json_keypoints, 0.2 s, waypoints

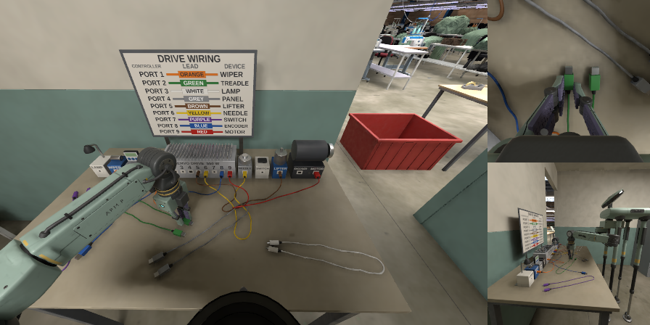R 571 211 22, -1 -3 -100, -93 37 0, 15. Base. Head 0 40. Camera 241 0 546, 77 0 -64, 0 -100 0
{"arm": {"points": [572.7, 214.7, 142.1, 587.1, 204.1, 22.2, 554.7, 216.9, 22.2]}, "base": [0.0, 0.0, 0.000], "head": [0.000, 0.697]}

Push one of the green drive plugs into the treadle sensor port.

{"arm": {"points": [572.1, 214.2, 146.7, 580.2, 207.4, 26.7, 561.6, 214.7, 26.7]}, "base": [-0.1, 0.0, 0.000]}
